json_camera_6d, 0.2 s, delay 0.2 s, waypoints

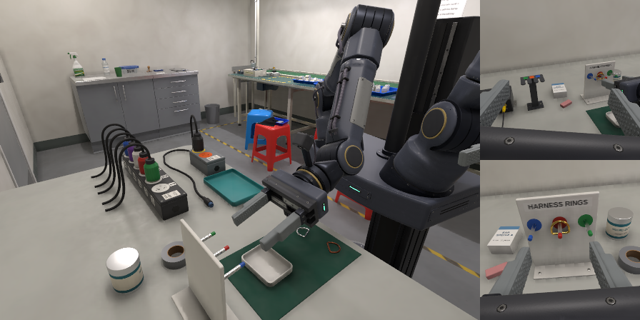R 21 112 426, -77 51 -38, -58 -33 74, 64. L 335 13 309, -94 22 -27, -33 -28 90, 110. Camera 403, -2 -91 -42
{"right": {"position": [0.021, 0.112, 0.426], "rotation": [-0.248, -0.797, -0.551, -0.585, -0.330, 0.741], "gripper": 0.064}, "left": {"position": [0.335, 0.013, 0.309], "rotation": [-0.126, -0.934, -0.334, -0.328, -0.279, 0.903], "gripper": 0.110}}

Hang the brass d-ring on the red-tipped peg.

{"right": {"position": [0.052, 0.088, 0.440], "rotation": [-0.333, -0.737, -0.588, -0.585, -0.328, 0.742], "gripper": 0.070}, "left": {"position": [0.335, 0.013, 0.309], "rotation": [-0.126, -0.934, -0.333, -0.328, -0.278, 0.903], "gripper": 0.110}}
